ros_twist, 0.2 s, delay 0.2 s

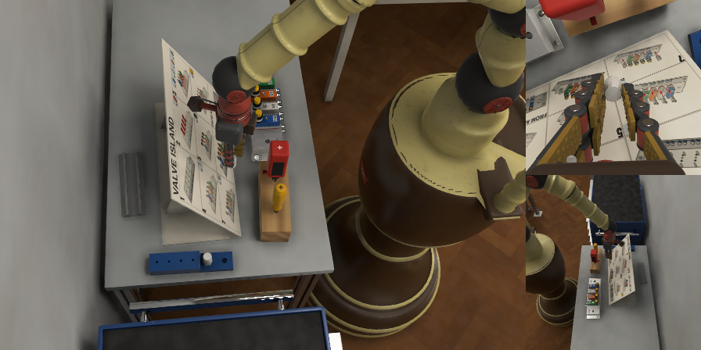R 548 9 195, 0 1 -100, 33 94 1, 20. Base. Camera 616 617 1280, -11 -45 -89, -99 10 7

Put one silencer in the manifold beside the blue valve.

twist: {linear: {x: -0.149, y: -0.173, z: -0.068}, angular: {x: -0.02, y: -0.02, z: -0.26}}
gripper: {position: 0.014}
cmd_vel: {linear: {x: 0.000, y: 0.000}, angular: {z: 0.00}}
